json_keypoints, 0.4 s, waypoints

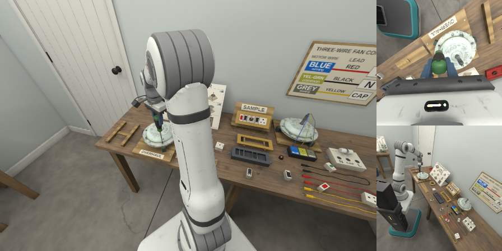R 535 -92 224, 1 0 -100, 97 23 1, 31. Base. Head -35 43. Camera -9 103 706, 60 -42 -68, -57 -82 0
{"arm": {"points": [533.3, -92.6, 343.8, 509.8, -98.3, 223.5, 559.4, -86.6, 224.0]}, "base": [0.0, 0.0, 0.000], "head": [-0.607, 0.744]}

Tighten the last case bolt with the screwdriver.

{"arm": {"points": [535.5, -93.2, 338.6, 519.3, -81.0, 218.5, 553.0, -105.4, 218.7]}, "base": [-0.3, 0.0, 0.000]}
